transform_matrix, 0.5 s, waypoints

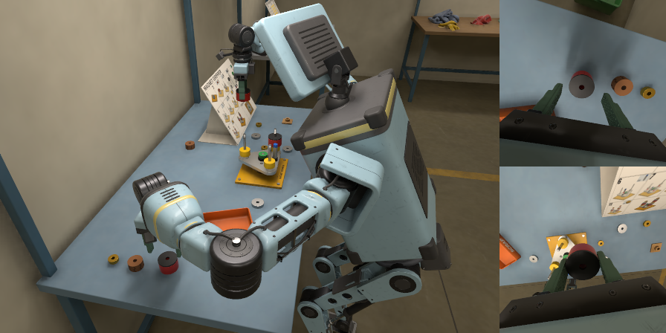R 501 -165 293, 0 -1 -100, 29 -96 1, 53. L 466 442 71, 0 0 -100, 98 22 0, 74. Base. Camera -12 936 774, 34 -76 -56, -92 -40 -1
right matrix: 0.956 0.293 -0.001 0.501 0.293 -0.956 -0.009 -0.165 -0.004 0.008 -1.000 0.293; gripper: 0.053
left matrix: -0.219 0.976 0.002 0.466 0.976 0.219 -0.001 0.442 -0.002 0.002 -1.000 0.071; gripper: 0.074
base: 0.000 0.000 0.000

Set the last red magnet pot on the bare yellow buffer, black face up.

right matrix: 0.956 0.293 -0.001 0.501 0.293 -0.956 -0.009 -0.165 -0.004 0.008 -1.000 0.294; gripper: 0.042
left matrix: -0.219 0.976 0.003 0.466 0.976 0.219 -0.001 0.443 -0.002 0.002 -1.000 0.071
base: 0.002 0.004 -0.006
